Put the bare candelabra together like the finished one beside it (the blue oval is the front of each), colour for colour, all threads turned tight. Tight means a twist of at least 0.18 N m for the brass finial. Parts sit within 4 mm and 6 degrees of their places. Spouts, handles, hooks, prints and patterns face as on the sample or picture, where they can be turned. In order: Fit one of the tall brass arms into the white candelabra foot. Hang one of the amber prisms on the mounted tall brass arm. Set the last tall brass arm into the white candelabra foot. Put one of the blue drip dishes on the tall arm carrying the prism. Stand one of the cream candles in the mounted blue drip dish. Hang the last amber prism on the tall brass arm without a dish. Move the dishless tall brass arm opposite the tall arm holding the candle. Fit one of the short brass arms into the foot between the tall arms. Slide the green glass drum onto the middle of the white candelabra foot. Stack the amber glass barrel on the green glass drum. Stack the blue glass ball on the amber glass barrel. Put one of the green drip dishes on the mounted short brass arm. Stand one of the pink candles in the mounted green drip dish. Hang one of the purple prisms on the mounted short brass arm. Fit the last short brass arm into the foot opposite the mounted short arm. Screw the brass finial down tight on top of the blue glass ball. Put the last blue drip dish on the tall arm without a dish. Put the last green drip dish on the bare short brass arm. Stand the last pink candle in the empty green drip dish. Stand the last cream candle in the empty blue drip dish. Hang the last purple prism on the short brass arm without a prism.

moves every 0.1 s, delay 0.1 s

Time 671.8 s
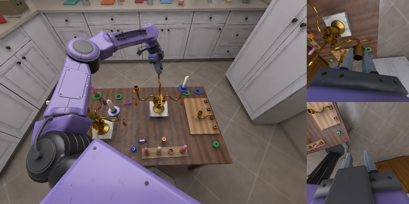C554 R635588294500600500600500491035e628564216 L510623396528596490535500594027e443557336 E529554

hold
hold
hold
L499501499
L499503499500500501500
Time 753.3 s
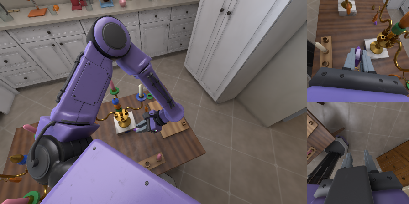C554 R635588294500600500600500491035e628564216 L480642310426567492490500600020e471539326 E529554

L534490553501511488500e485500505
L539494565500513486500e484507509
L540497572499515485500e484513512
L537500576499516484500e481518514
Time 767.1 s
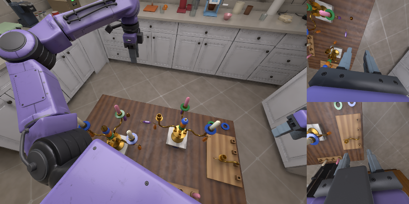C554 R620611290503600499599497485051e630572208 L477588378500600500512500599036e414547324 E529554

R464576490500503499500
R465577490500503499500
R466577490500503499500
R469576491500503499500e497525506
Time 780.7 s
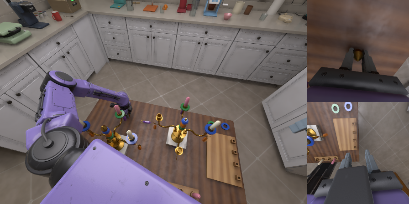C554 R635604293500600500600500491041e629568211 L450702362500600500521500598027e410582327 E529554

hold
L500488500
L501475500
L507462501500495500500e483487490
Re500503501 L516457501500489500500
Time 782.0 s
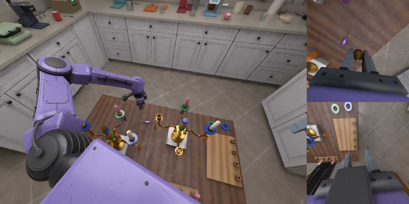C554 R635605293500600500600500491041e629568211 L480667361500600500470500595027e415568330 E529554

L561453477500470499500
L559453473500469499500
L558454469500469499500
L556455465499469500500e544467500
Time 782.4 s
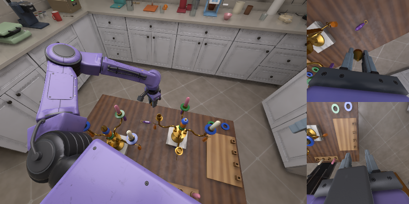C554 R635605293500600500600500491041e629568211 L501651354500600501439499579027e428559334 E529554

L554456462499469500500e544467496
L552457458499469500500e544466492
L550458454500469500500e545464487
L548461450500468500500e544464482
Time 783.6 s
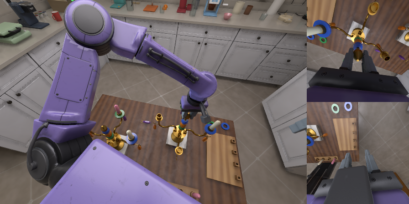C554 R635604293500600500600500491041e629568211 L539624317500600500400500500027e465532323 E529554

hold
hold
L500501500
L500503500500500499500
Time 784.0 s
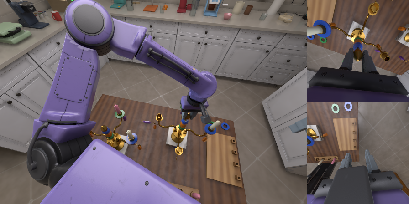C554 R635604293500600500600500491041e629568211 L539624317500600500400500500027e465532323 E529554

L500505500
L499506500
L500507499
L500507499
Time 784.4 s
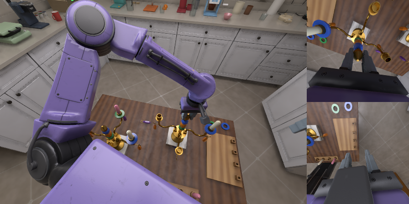C554 R635604293500600500600500491041e629568211 L539626317500600500400500500027e465532323 E529554

L500507500
L500506500
L500506500
L500507500
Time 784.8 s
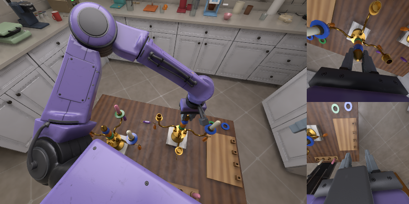C554 R635604293500600500600500491041e629568211 L539629317500600500400500500027e466533323 E529554

L500507500
L500506500e501505504
L500500500
hold
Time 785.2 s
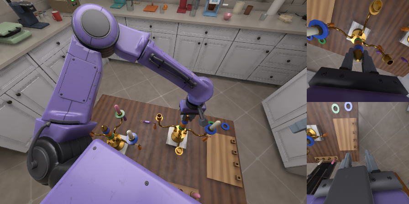C554 R635604293500600500600500491041e630568212 L540630317500600500400500500027e467534324 E529554

hold
hold
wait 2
L500500499500523500500
L500500499500546500500
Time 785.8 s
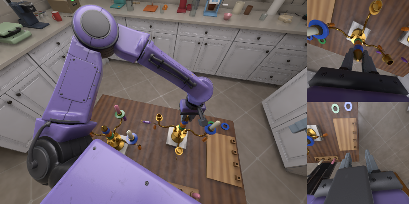C554 R635605293500600500600500491041e629568211 L540630317500600500400500500027e466534324 E529554

L500500499500563500500e491523515
L500500499500568500500
L500500500500570500500e490528516
L500500500500571500500
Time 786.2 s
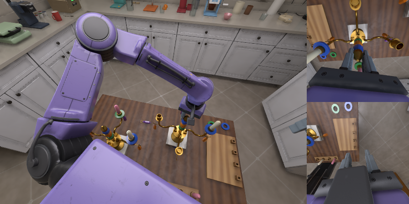C554 R635604293500600500600500491041e629568211 L540630317500600500418500557027e464540328 E529554

L500500499501571500500e492528514
L500500499501570500500
L500500499501570500500e493528511
L500500499501570500500
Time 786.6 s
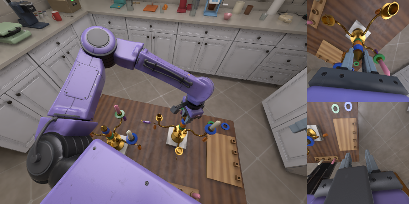C554 R635604293500600500600500491041e629568211 L539630317500600500487500599027e461549333 E529554

L500500499501570500500e495526508
L500500499501570500500
L500500499500570500500e497525506
L500500499500571500500
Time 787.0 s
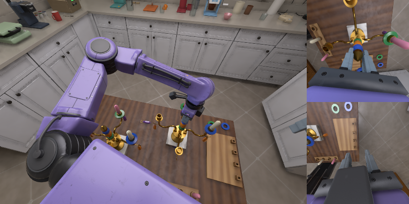C554 R635604293500600500600500491041e629568211 L539630317500600500564500577027e459557335 E529554

L500500499500571500500e498525504
L500500499500571500500
L500500499500570500500e497526503
L500500499500570499500
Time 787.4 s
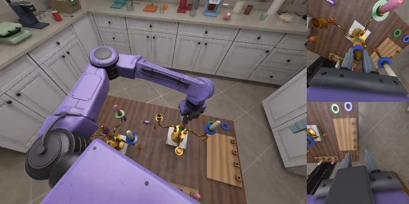C554 R635604293500600500600500491041e629568211 L539630317500600500600500505027e458565337 E529554

L500500499500570499500e498524502
L500500499500570500500e500525500
L499500499500570500500
L499500499500571500500e500524499
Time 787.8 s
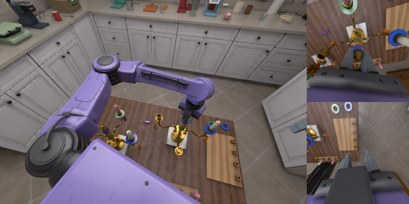C554 R635605293500600500600500491041e629568211 L540630317500600500572500430027e458573337 E529554

L499500499500571499500
L499500499500570500500e500523498
L499500499500570500500
L499500499500569500500e502524496
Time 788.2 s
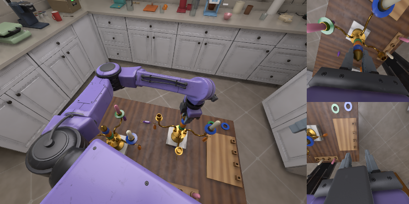C554 R635604293500600500600500491041e629568211 L539630317500600500497500400027e458581337 E529554

L499500499500563500500
L499500499500556500500e502524495
L499500499500548500500e506544487
L499500500500532500500e506543486
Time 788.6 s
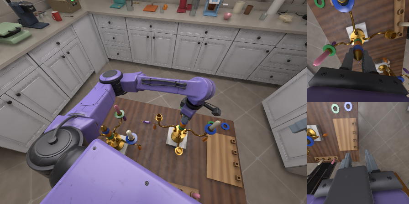C554 R635604293500600500600500491041e629568211 L539630317500600500429500429027e458588336 E529554

hold
L499500500500505499500
hold
hold
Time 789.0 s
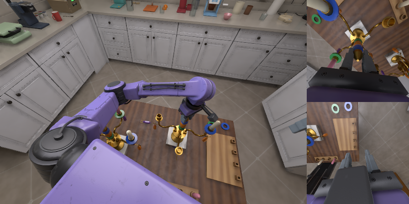C554 R635605293500600500600500491041e629568212 L539630317500600500412500452027e460599332 E529554

hold
L499500500500478500511
L499500500500455500500e497486506
L500500500500438499500
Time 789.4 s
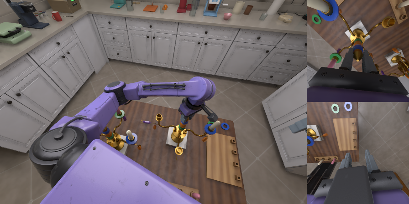C554 R635605293500600500600500491041e629568211 L539630317500600500415500448038e460599332 E529554

L500500500500432499500e496479507
L500500500500431500500
L500500500500431500500e497478506
L500500500500431500500
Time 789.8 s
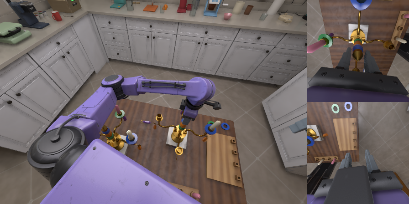C554 R635604293500600500600500491041e629568211 L540630317500600500474500404038e459591335 E529554

L500500500500431499500e498481504
L500499500500432499500
L500500500499432500500e498480503
L499500500499432500500
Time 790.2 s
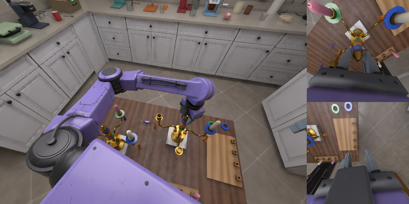C554 R635604293500600500600500491041e629568211 L540630317500600501552500414038e458584337 E529554

L499500500499431500500e499478502
L500499500500431500500e498479502
L500499500500431500500
L500499500500431500500e501479500
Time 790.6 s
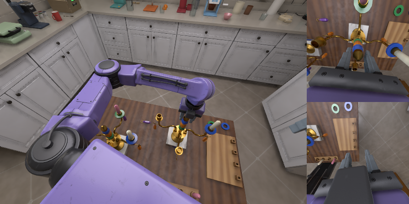C554 R635604293500600500600500491041e629568211 L539630317500600500598500478038e458576337 E529554

L500500500500431500500
L500500500500431500500e501479499
L500500500500432500500
L500500500499432500500e500479498
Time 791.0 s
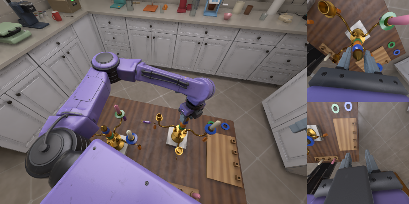C554 R635604293500600500600500491041e629568211 L540630317500600501583500556038e458569337 E529554

L500500500499432499500
L500500500500431499500e502478496
L499499499500431500500e502479496
L499499499499431500500
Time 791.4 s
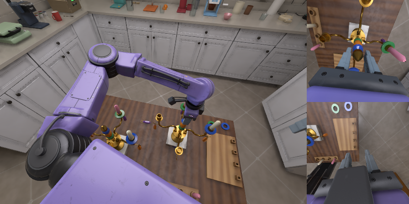C554 R635604293500600500600500491041e629568211 L540630317501600500518500598038e459561336 E529554

L500499500499431500500e504477494
L500500500500431500500
L500500500500431500500e505477492
L500500500500432500500
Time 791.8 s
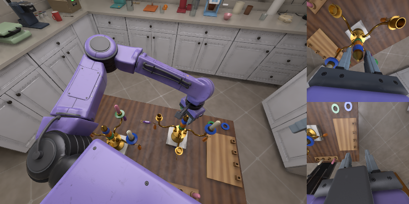C554 R635604293500600500600500491041e629568211 L540630317500600500441500580038e460553334 E529554

L500499500499432499500e505477490
L500499500499432499500e506476488
L499500500500434500500e506477488
L499500500500447500500
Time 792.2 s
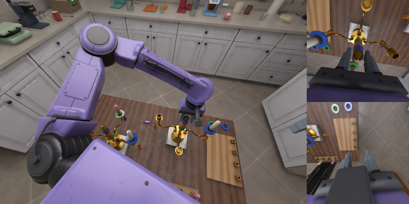C554 R635604293500600500600500491041e629568211 L540630317501600500401501513038e462545331 E529554

L500500500500467500462
L500500500500503500500
L500500500500536500500e495515509
L500500500500559500500
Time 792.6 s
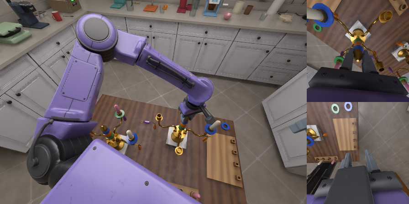C554 R635604293500600500600500491041e629568212 L539630317500600500405500470027e464540328 E529554

L500500500500568500500e492528514
L500500500500570500500
L500500500500570500500e494528511
L500500500500570500500
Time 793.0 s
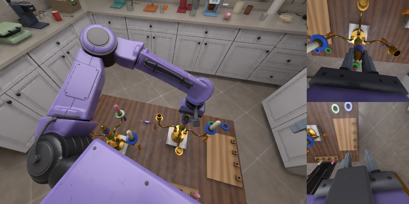C554 R635604293500600500600500491041e629568211 L540630317500600500409500541027e461548332 E529554

L500500500501571500500e495527509
L500500500501571500500
L500500500501571500500e495526507
L500500500501570500500
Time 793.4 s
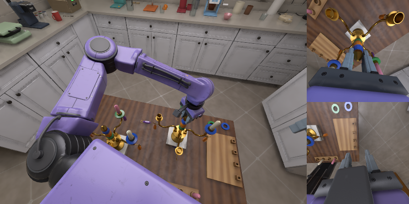C554 R635604293500600500600500491041e629568211 L539630317500600500468500595027e459556335 E529554

L500500499501570500500e499525504
L500500499501570500500
L500500499501570500500e498524503
L500500499501571500500e500525502
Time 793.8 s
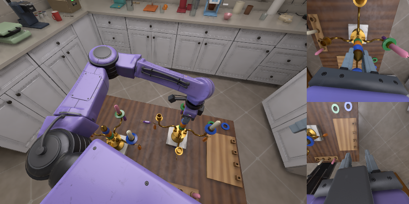C554 R635604293500600500600500491041e629568211 L539630317500600500548500588027e458564337 E529554

L500500499501571500500
L500500499500571500500e499523500
L500500499500570500500
L500500499500570499500e500525499
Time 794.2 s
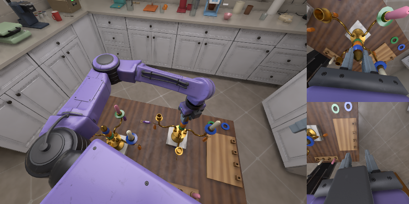C554 R635604293500600500600500491041e629568211 L539630317500600500597500524027e458572337 E529554

L500500499500570500500
L499500499500571500500e500525498
L499500499500571500500
L499500499500571500500e500525497
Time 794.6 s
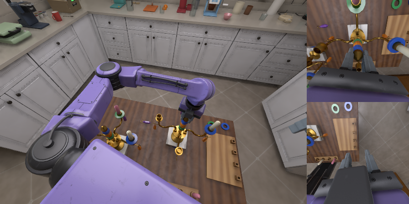C554 R635605293500600500600500491041e629568211 L540631317500600500583500445027e458580337 E529554

L499500499500570500500
L499500499500570500500e502525495
L499500499500570500500
L499500499500571500500e503526493
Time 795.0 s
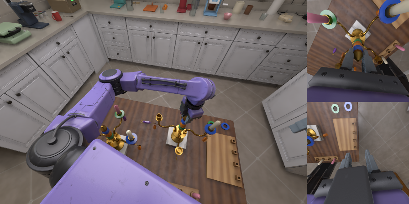C554 R635604293500600500600500491041e629568211 L539630317500600500516500401027e458587336 E529554

L499500499500571500500
L499500500500571500500
L499500500500566500500e504527490
L499500500500547500500
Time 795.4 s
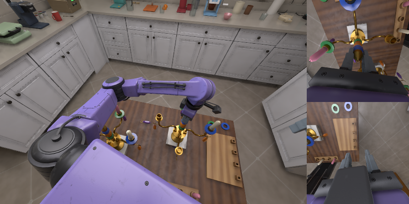C554 R635604293500600500600500491041e629568211 L539630317500600500438500422027e459595334 E529554

L499500500500525500500
hold
hold
hold
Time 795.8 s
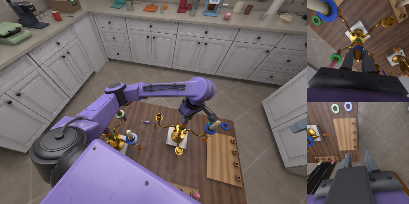C554 R635604293500600500600500491041e629568211 L540630317500600500411500454027e461601332 E529554

hold
L499500500500478500512e498495502
L499500500500455500500
L499500500500438500500e496480508
